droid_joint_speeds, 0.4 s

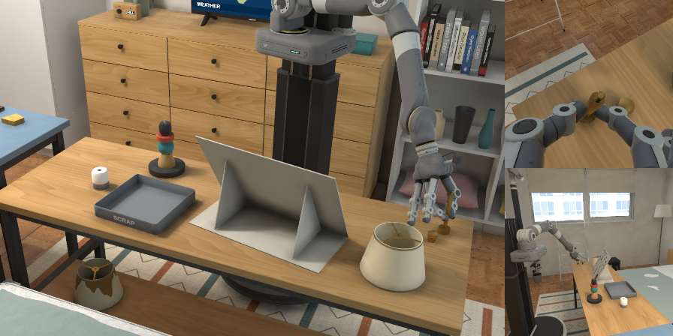R joints -85 76 -25 72 107 13 -2, 347 751 64, 28 55 -79, 92 -38 6, 6, tips 0 -15 175, 30 111 168, 0 13 177, -30 111 168. Torso joints 832. Base. Camera 1821 1106 940, -72 -51 -47, -59 81 3

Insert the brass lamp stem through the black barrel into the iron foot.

[0.01, -0.06, 0.02, 0.04, -0.05, -0.01, 0.02, 1.00, 0.000, 0.000, 0.000, 0.000, -0.003, 0.003, 0.000, 0.000, 0.000, 0.000, -0.011, 0.006, 0.000, 0.000, 0.000, 0.000]
